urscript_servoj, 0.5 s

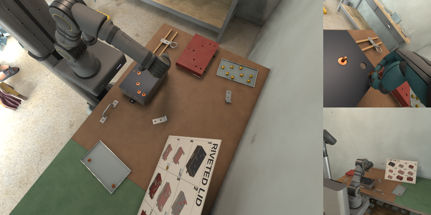R joints -4 28 4 92 43 74 -114, 445 175 81, -6 10 -99, -26 96 12, 0, tips 14 31 91, 16 45 92, 5 37 56. Torso joints 502. Base. Camera 675 -208 702, -19 29 -94, 85 52 -1
servoj([-0.0729, 0.4886, 0.0702, 1.5979, 0.7518, 1.2989, -1.9883])
rq_move(255)
set_thumb([0.014, 0.031, 0.091])
set_index([0.016, 0.045, 0.092])
set_middle([0.005, 0.037, 0.056])
set_torso([0.502])
set_base([0.000, 0.000, 0.0000])

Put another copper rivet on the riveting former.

servoj([-0.0668, 0.4843, 0.0695, 1.6106, 0.7530, 1.2961, -1.9987])
set_thumb([0.015, 0.033, 0.089])
set_index([0.016, 0.043, 0.091])
